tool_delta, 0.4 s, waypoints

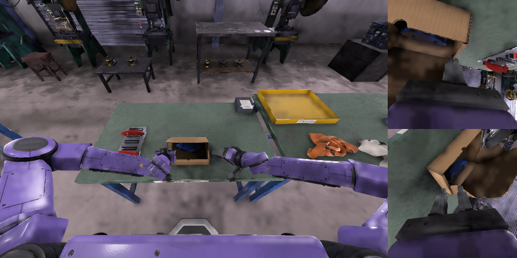R 115 575 321, -59 61 53, -69 -72 7, 27. L -133 596 355, -1 66 75, -100 4 -5, 2. Base. Head 0 50. Camera 708, 0 77 64, 100 0 0

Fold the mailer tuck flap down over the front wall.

R488522493481531534503 L502501503500502500499 B500500500 E501500
